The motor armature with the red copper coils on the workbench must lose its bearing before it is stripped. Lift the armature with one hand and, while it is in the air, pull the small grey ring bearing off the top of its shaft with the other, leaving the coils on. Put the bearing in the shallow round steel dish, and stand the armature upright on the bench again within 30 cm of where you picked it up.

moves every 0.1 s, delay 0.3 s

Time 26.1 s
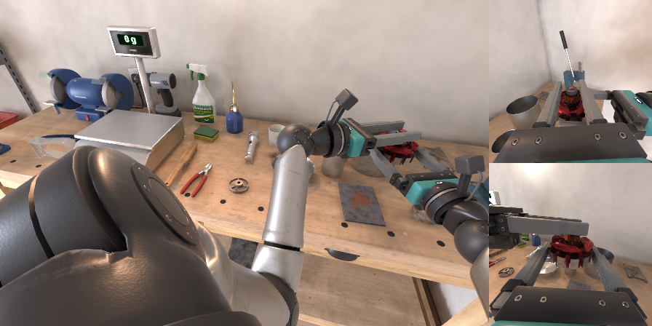C537 R577571359491498600600500509078e561573235 L582558355598500518518499402034e507593289

L500500499
hold
L500503499
L500505499500500500477
L499504500
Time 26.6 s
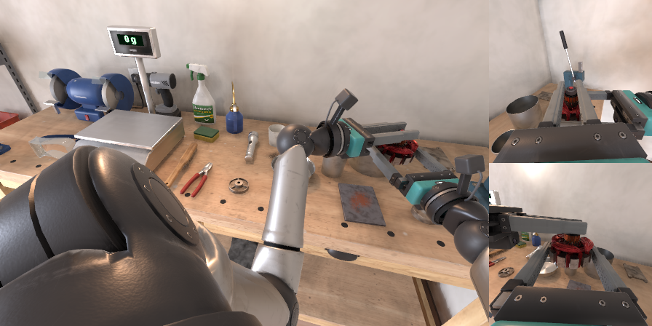C537 R577571359491498600600500509078e561573235 L582558355598500518518499402023e507593289

hold
hold
R500495499 L500500500
L500494500
L500488500
L499489500
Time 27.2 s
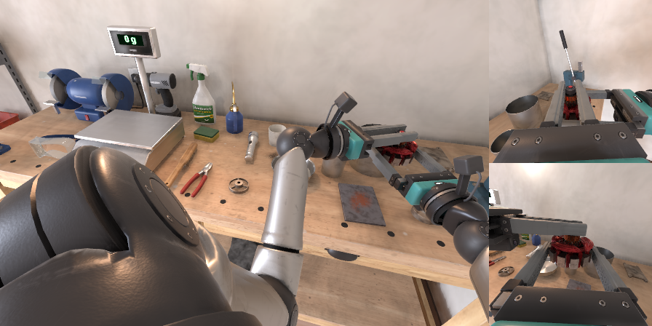C537 R577572359491499600600500509078e561573235 L582559355598499518518499402020e506594288

hold
hold
R500506498 L501424500502500490500
R500509499 L500366501503500483500
L499402500502500489500
